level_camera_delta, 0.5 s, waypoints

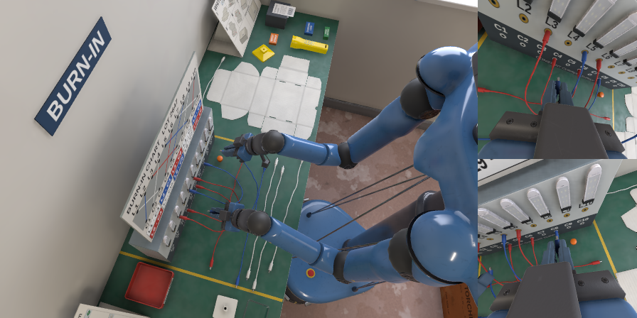R -20 1093 548, -68 71 19, 34 8 94, 11. L -61 1146 325, -65 68 34, 18 -30 94, 11. Base. Camera 2066, 2 90 43, 100 -2 0

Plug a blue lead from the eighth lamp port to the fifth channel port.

R452539502500492500489 L449566551502509500489 B500500500
